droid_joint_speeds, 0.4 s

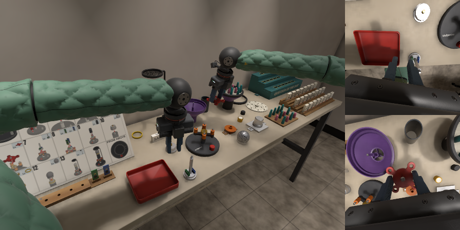R joints 108 44 -102 96 -83 80 -148, 857 -213 141, 17 6 -98, 34 -94 0, 46. L joints 113 41 -103 125 105 -82 80, 594 88 122, 0 0 -100, -2 -100 0, 24. Torso joints 462. Camera 104 273 587, 80 -28 -54, -31 -95 4

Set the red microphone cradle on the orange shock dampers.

[0.10, -0.07, -0.01, 0.53, -0.01, -0.03, 0.61, 0.67, 0.00, 0.00, 0.00, 0.00, 0.00, 0.00, 0.00, 0.78, -0.001]
